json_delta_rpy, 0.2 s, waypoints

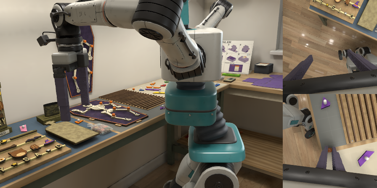R 88 -487 17, 15 12 -98, 62 -79 0, 15. L 360 362 237, 0 0 -100, 0 -100 0, 128. Base. Camera 31 1057 478, 19 -95 -27, -98 -18 -4

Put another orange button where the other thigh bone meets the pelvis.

{"right": {"position": {"x": 0.1, "y": 0.1, "z": -0.2}, "rotation": {"roll": 0.0, "pitch": 0.4, "yaw": 0.0}, "grip": 0.00}, "left": {"position": {"x": 0.3, "y": -0.5, "z": 0.5}}, "base": {"forward": 0.1, "left": 0.0, "turn_left": 0.0}}
